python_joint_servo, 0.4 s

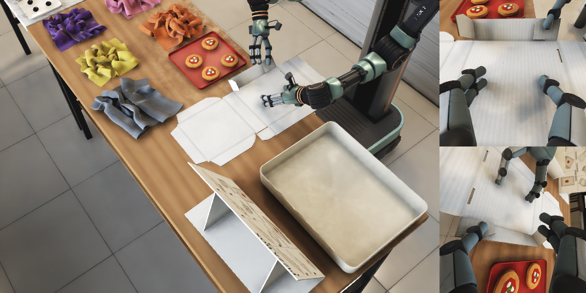R joints 5 4 106 43 -82 -21, 526 -107 873, 40 63 -66, 74 20 64, 87, tips 0 -52 145, 12 52 147, -12 52 146. L joints 25 -5 68 46 -87 1, 560 14 821, 6 -78 -63, -100 -1 -8, 90, tips 0 54 146, 12 -52 147, -12 -53 147. Torso joints 707. Base. Camera 1364 824 2133, -32 -47 -82, -81 59 -3
right.servo_j([0.092, 0.067, 1.852, 0.756, -1.428, -0.358])
right.gripper.move(0.087)
right.move_thumb(0.000, -0.052, 0.145)
right.move_index(0.012, 0.052, 0.147)
right.move_middle(-0.012, 0.052, 0.146)
left.servo_j([0.433, -0.091, 1.195, 0.806, -1.523, 0.015])
left.gripper.move(0.090)
left.move_thumb(0.000, 0.054, 0.146)
left.move_index(0.012, -0.052, 0.147)
left.move_middle(-0.012, -0.053, 0.147)
torso.move(0.707)
base.move(0.000, 0.000, 0.000)

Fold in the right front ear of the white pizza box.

right.servo_j([0.112, 0.085, 1.847, 0.750, -1.448, -0.329])
right.move_index(0.012, 0.053, 0.147)
left.servo_j([0.416, -0.097, 1.180, 0.781, -1.486, -0.014])
left.gripper.move(0.087)
left.move_thumb(0.000, 0.052, 0.146)
left.move_middle(-0.012, -0.053, 0.146)
torso.move(0.705)
